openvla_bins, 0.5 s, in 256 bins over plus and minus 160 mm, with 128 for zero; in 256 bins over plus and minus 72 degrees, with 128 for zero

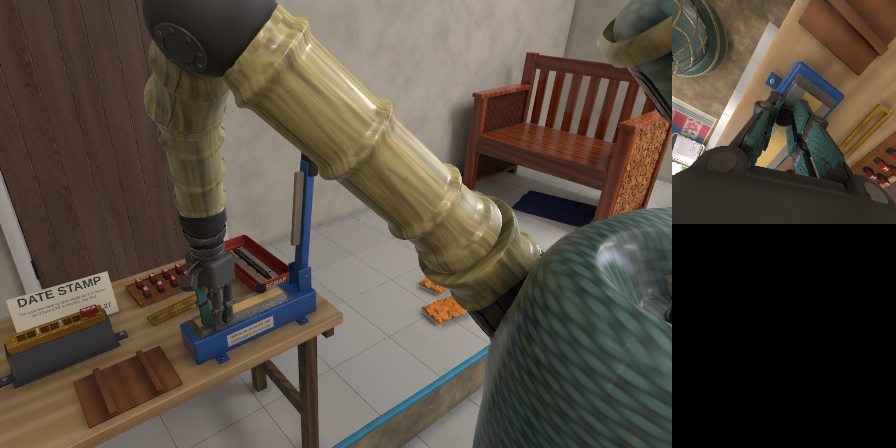R -244 186 953, 0 88 47, -82 -27 50, 20. Base. Camera 695, 0 -89 -46

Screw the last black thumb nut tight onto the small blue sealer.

128 128 128 128 132 130 24 128 128 128
